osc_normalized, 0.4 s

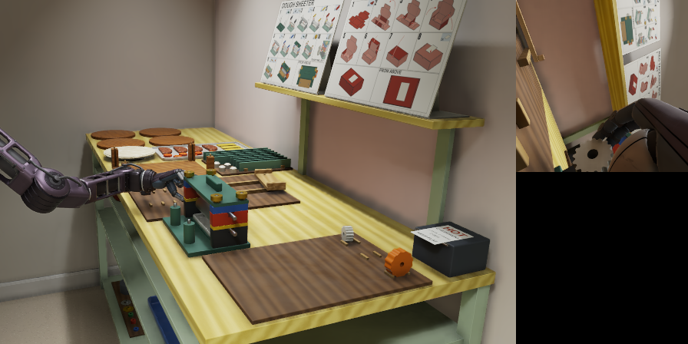R 614 -390 57, 30 -78 -54, 67 -23 71, 31, tips 12 17 104, 19 61 105, 4 61 105, -8 36 47, -18 35 43. Base. Camera -190 -1460 486, 68 69 -26, 72 -70 3

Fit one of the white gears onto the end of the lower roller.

[-0.021, -0.062, 0.000, -0.010, 0.004, -0.014, 0.60, 0.000, 0.000, 0.000, 0.000, 0.000, 0.000, 0.000, 0.000, 0.000, 0.000, 0.000, 0.000, 0.000, 0.000, 0.000, 0.000, 0.000, 0.000]
